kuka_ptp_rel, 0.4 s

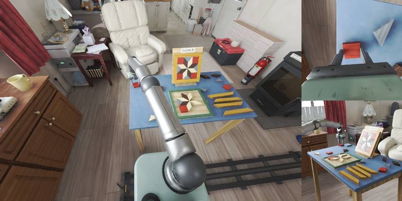R joints -16 72 0 33 0 75 3, 741 206 32, 0 0 -100, 23 -97 0, 54. Torso joints 463. Base. Camera 8 142 689, 62 -6 -78, -10 -99 0

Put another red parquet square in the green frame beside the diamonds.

PTP_REL {A1 3.01, A2 -11.65, A3 -0.23, A4 17.35, A5 0.18, A6 -5.63, A7 -1.33}
GRIP(50.1)
